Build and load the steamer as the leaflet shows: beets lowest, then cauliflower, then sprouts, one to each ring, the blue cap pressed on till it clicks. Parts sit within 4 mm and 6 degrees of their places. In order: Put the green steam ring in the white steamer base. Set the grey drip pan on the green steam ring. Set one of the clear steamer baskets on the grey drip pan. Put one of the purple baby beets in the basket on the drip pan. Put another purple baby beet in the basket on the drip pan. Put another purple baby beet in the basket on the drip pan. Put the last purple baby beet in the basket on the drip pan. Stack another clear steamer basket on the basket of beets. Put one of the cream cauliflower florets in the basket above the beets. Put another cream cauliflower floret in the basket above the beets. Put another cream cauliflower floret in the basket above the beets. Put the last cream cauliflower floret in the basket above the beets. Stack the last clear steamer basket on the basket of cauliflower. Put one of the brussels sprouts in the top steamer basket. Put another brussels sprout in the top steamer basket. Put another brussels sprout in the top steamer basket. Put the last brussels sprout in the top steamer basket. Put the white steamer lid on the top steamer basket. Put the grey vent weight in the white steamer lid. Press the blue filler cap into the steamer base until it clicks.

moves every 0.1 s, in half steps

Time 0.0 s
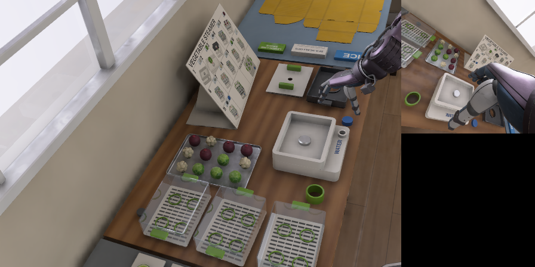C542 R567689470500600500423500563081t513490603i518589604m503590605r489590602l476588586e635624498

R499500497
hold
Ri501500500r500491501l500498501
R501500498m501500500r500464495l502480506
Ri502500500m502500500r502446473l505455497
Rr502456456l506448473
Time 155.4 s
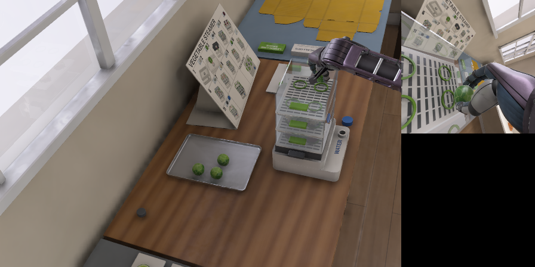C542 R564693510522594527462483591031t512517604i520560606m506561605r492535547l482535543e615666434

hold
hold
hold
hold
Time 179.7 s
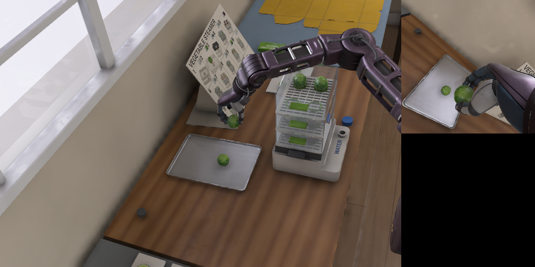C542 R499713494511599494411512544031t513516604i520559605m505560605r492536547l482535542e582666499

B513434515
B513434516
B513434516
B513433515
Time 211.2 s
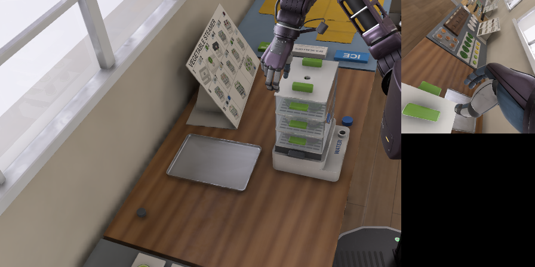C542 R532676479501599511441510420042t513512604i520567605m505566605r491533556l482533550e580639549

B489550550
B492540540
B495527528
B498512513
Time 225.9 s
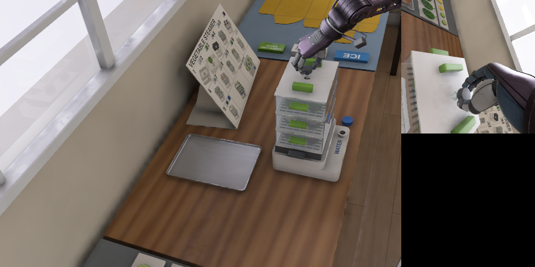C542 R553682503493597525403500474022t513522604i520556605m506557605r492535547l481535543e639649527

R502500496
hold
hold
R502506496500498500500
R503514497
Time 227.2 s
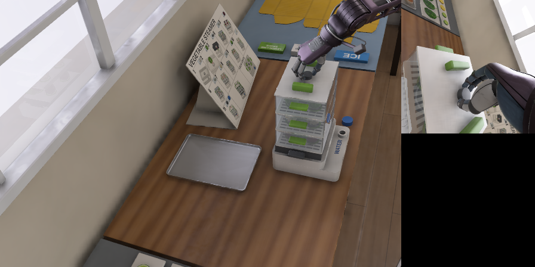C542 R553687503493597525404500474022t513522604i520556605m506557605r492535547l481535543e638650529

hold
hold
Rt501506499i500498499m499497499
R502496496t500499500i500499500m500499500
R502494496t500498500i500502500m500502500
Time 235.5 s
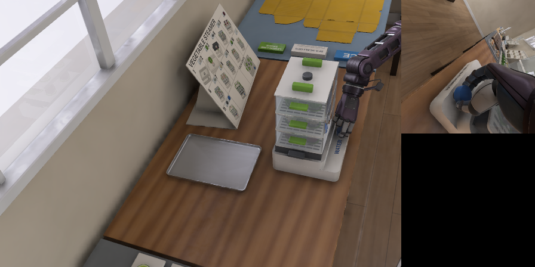C542 R584748508477597506474500403028t513518604i521559605m505559605r491536547l482535543e654689558

hold
hold
R502504496
R502506496
R501510498
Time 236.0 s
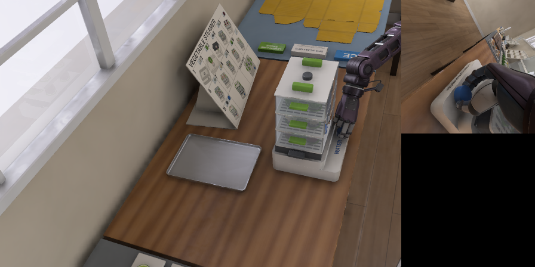C542 R584748507477597506475500403028t513518604i521559605m505559605r491536547l482535543e654690558

R501510498
R501512498
R501514498
hold
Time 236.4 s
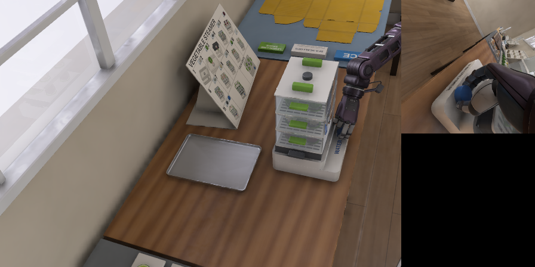C542 R584749507476597506474500403028t512518604i520559605m505559605r491536547l482535543e654690558

R500512500
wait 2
R500504500
R500498500
R500496500
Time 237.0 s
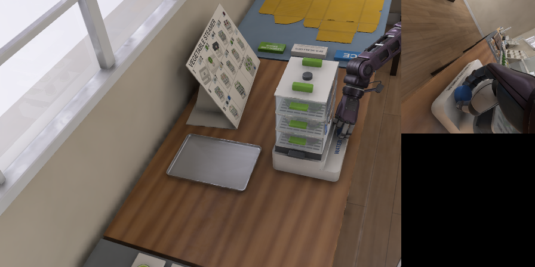C542 R584749507477597506475500403028t512518604i521559606m505559605r491536547l482535543e654690558

R500494500
Ri497482494r500501500
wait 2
R501494498t502517496i498490498m500491498
R501492498t500501500i501500500m500499500r500499500
Rt500498500i500502500m500502500
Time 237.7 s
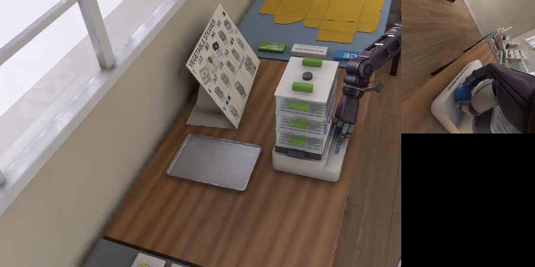C542 R584749507477597506475500403029t513518605i520560606m505560606r491536547l482535543e654690558

R503488499t500496500i500504500m500504500
R510472498t500490499i499509499m500510499r500500501l500500501e507482503
R521454496t500489499i499512499m500511499r500500502l501498502e516470507
R536436492t500493500i500507500m500506500r500499505l500499504
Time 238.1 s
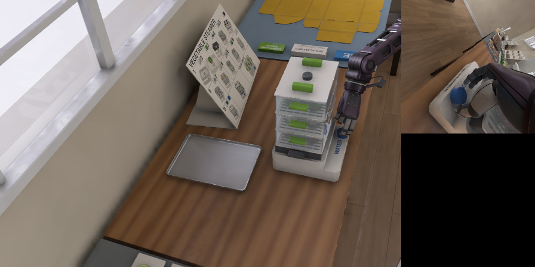C542 R586743508477597506474500403047t513509604i520569605m505569605r492535548l482534544e656686559

R552422490t500498500i500502500r500499504l500499503
R560420492m500499500
R560424492t500501500r500500502l500500501
R550438491l500500501
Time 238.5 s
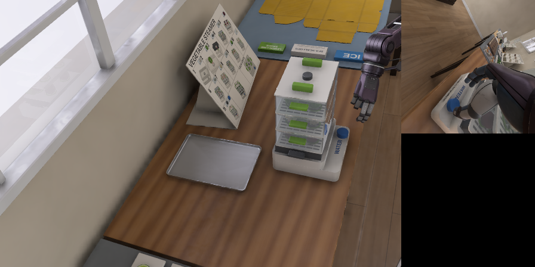C542 R595729506476597506474500403051t513507604i520571605m505571606r492534552l482533547e666680562

R538454493r500500502
R519474495l500500501
Rr500500502l501500501
Rl501500501
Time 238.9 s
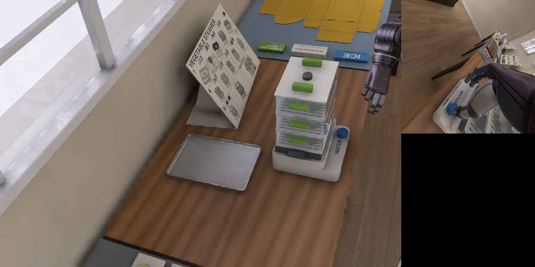C542 R602721506476597506474500403051t513508604i520571605m505571605r492534554l482533548e670678563

Rl501500501
Rl500500501
R502500496
Rr500499501l500500501
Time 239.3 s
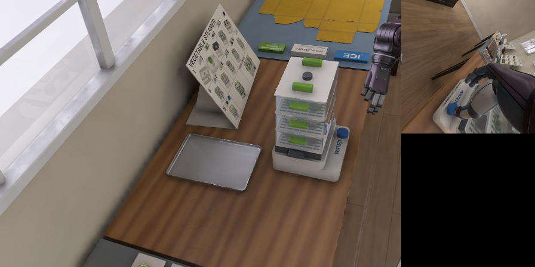C542 R602721506477597506474500403051t513508604i520571605m505571605r492534555l482533549e670678563

hold
hold
hold
hold
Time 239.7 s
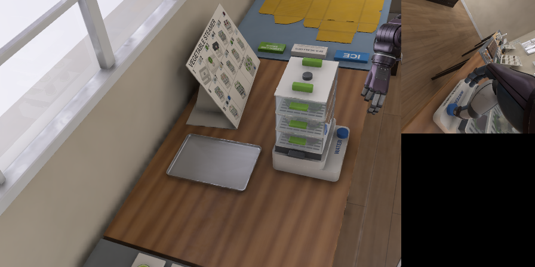C542 R602721506477597506475500403051t513508604i520571605m505571605r492533556l482533550e670678563

done
